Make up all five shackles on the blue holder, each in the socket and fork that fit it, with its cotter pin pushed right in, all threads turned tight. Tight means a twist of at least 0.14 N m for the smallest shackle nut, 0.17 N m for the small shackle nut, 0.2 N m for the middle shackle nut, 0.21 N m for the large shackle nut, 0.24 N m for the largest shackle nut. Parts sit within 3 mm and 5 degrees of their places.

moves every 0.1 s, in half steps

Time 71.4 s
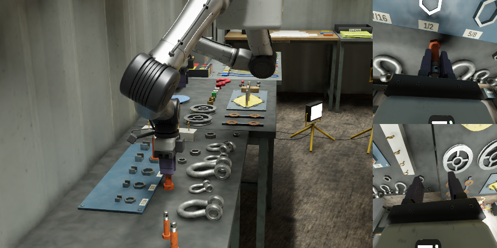C518 R489603704500600500513500599054e567579696 L480635564500600500519500598019e476552491

L489452514
L465454544500494500500
L442470576500488500500
L427482599500486500500
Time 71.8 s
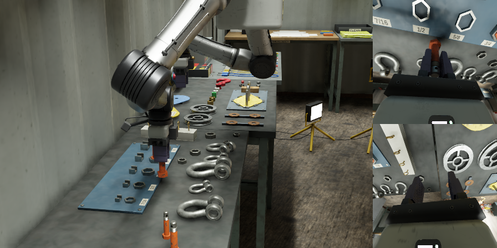C518 R489603704501600500513500599054e567579696 L473627572500600500515500599019e470551496

L427492597500486500500e450520586
L450508563500490500500
L478520526
L497518504
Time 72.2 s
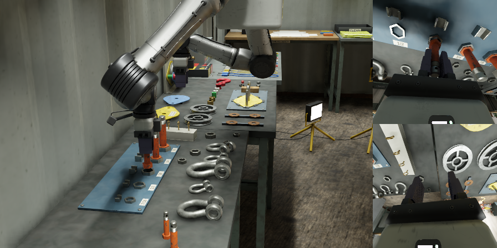C518 R489603704500600500513500599054e567579696 L463628587501600500508500600019e463555509

hold
hold
hold
hold
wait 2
